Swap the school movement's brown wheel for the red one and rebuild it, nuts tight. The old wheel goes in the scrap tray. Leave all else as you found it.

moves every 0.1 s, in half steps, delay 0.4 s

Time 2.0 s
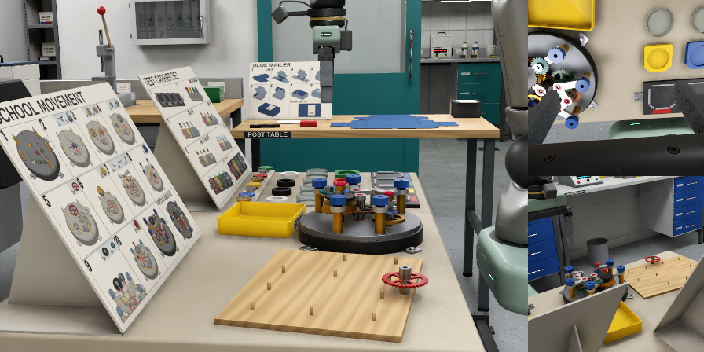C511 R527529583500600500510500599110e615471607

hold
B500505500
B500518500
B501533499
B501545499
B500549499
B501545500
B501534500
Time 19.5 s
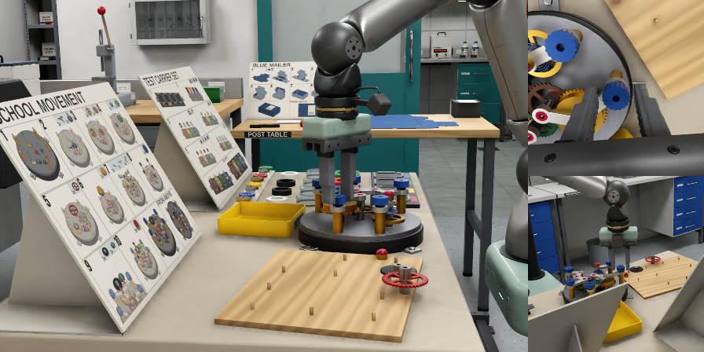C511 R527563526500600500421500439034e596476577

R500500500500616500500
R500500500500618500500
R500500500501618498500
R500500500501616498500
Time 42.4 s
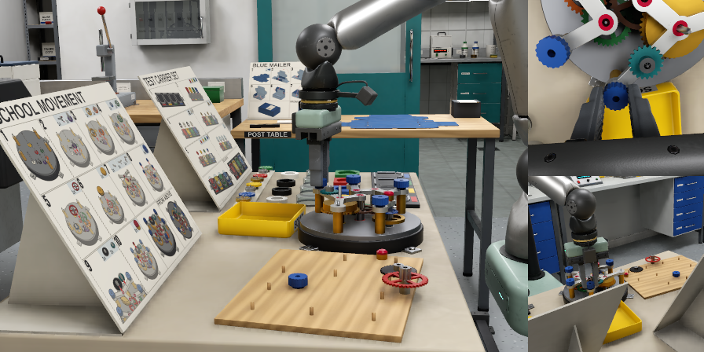C511 R522563559500600500470500405030e604473580

R500500500500618500500
R500500500500618500500
R500500500500616500500
R500500500500618500500
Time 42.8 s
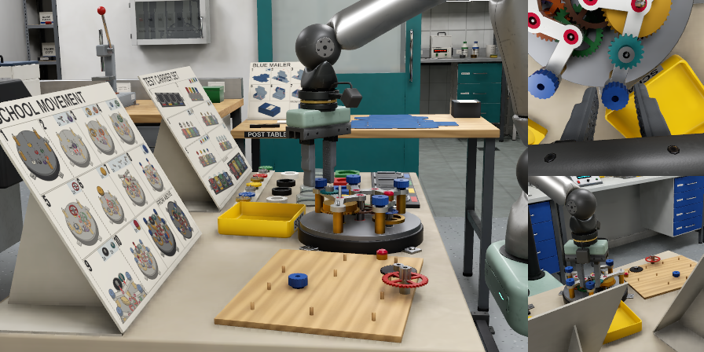C511 R522564559500600500416500446034e604473579

R500500500500618500500
R500500500500618500500
R500500500500616500500
R500500500500616500500
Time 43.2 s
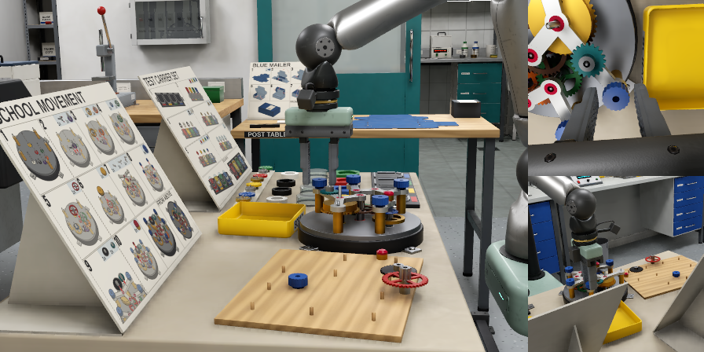C511 R522563559500600500405500532034e605473578

R500500500500618500500
R500500500500618500500e502500487
R500500500500616500500
R501500498500618500500
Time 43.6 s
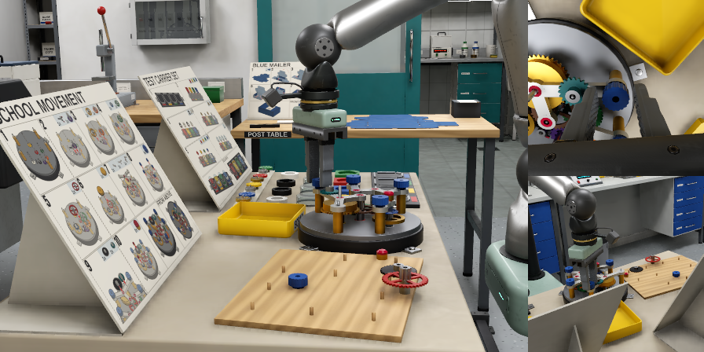C511 R522563559500600500456500590034e605473577

R499500502500618500500
R500500500500616500500
R500500500500616500500
R500500500500618500500
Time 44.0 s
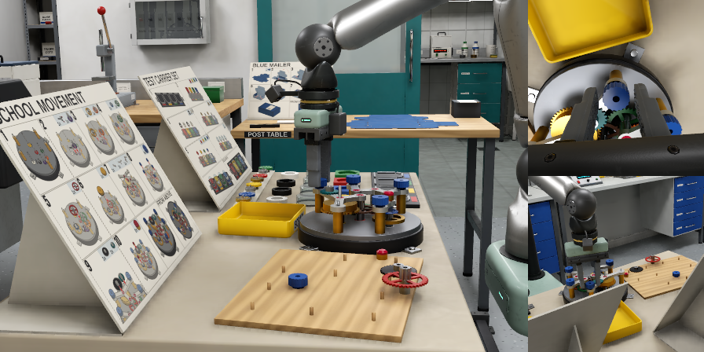C511 R522563559500600500552500585034e605473575

R500500500500618500500
R500502500500616500500
R500502500500600500466
R500500500500518500500
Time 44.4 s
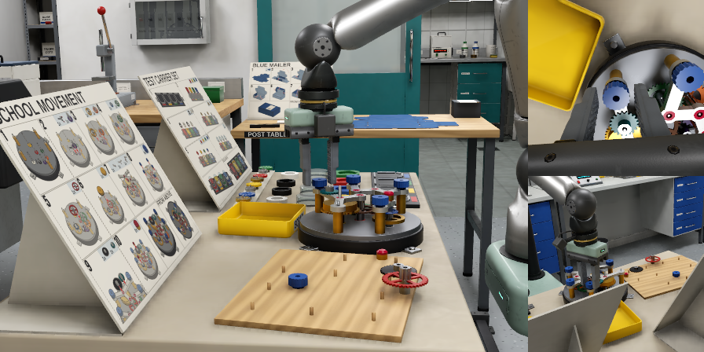C511 R522563559500600500599500512034e605473573

R500500500500430500500
R500500500499390502500
R500500500499382502500
R500500500500382500500
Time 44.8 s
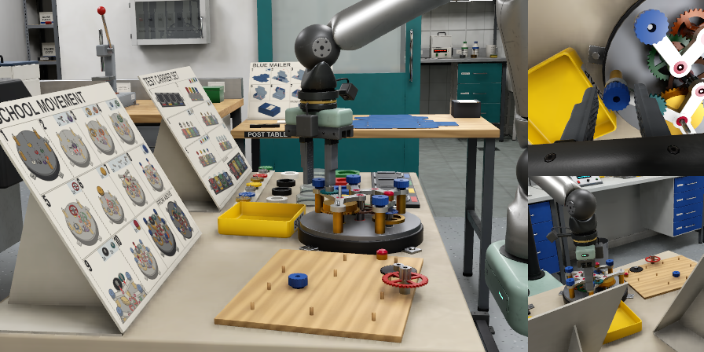C511 R522564559501600500575499433032e605473572

R500500500502382501500
R500500500500382500500
R500500500500382500500
R500500500500382500500
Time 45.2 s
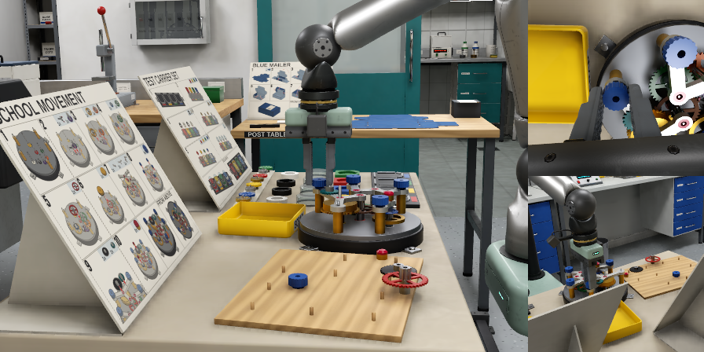C511 R522564559500600499599500485024e605473573

R498500499500382500500
R498500499500384500500
R498500499500384500500
R498500499500382500500
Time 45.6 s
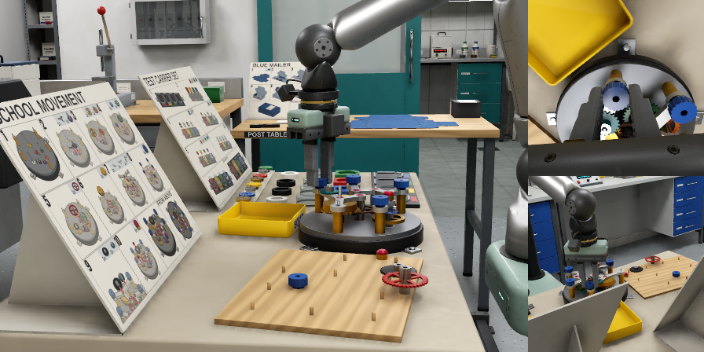C511 R522564559500600500573500568024e605473575

R498500499500382500500e500500500
R498500499500382500500
R498500499500382500500
R498500499500384500500
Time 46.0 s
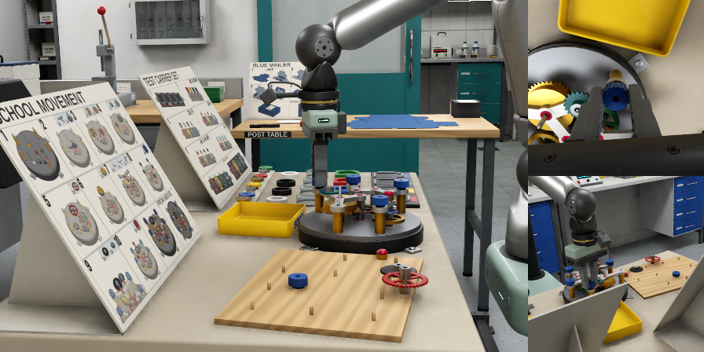C511 R522564559500600500482500598024e605473577

R498500499498382499500
R498500499498382499500
R498500499500382500500
R500500500500384500500
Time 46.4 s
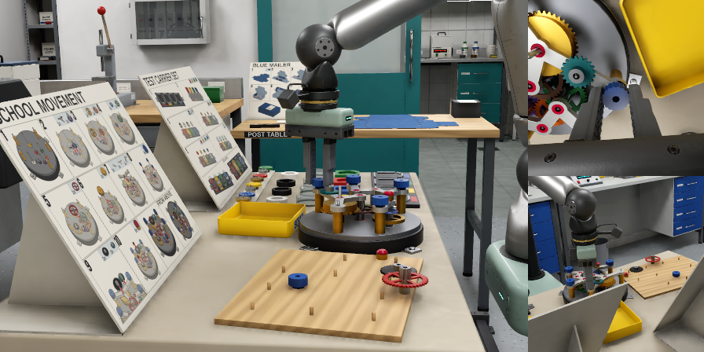C511 R522563559500600500411500546024e605473577

R500500500500382500500
R500500500500382500500
R500500500500390500500
R500500500500434500500
